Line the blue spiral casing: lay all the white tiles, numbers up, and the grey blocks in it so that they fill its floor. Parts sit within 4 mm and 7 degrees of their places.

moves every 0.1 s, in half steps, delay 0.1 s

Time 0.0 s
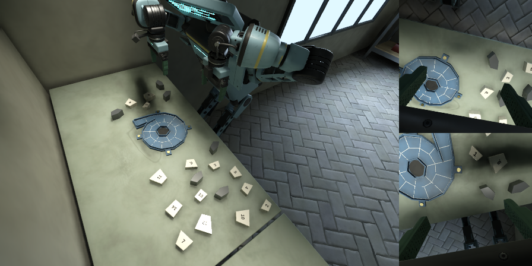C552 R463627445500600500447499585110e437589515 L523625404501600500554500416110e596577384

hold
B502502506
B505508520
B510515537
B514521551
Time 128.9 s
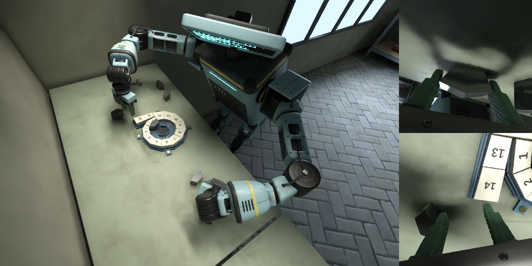C552 R424675419500600500580500440052e431616495 L535690330532571562410502544066e590633314

L500472500
L500472500498500499500
L501478498493498500500
L501488496486496503500
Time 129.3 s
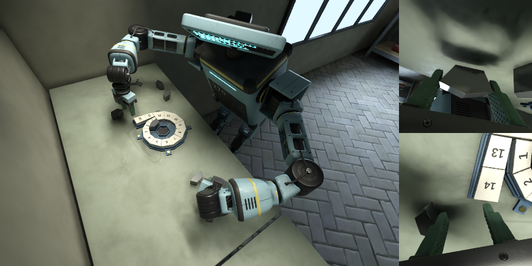C552 R424675419500600500580500440052e431616495 L535684330532572561410503544066e591631314

L503494492474494506500
L504498491463490509500e536472498
L503500488452486511500
L505500486442484514500
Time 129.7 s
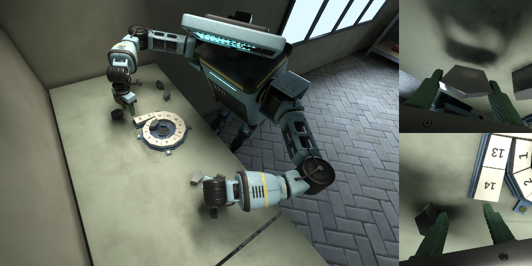C552 R424675419500600500580500440052e431616495 L536684328523589540407509536066e599626313

L507498483431482516500
L506498480424480516500
L507498478421480516500
L507498478423480518500
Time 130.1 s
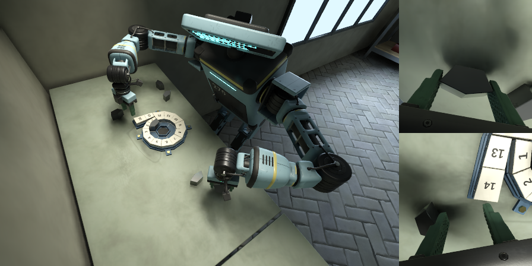C552 R424675419500600500580500440052e431616495 L537683324511599495403512519066e606622314

L507498478428482516500e486498500
L505496482435484514500e468500497
L503494485448486513500
L502496489459488511500
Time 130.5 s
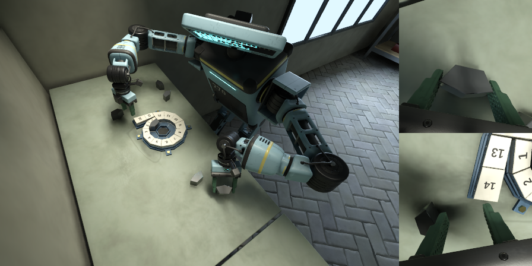C552 R424675419500600500580500440052e431616495 L538683319503582443400504501066e603623313

L503500492469492506500
L502508494481494504500
L499516497489498502500
L501524498
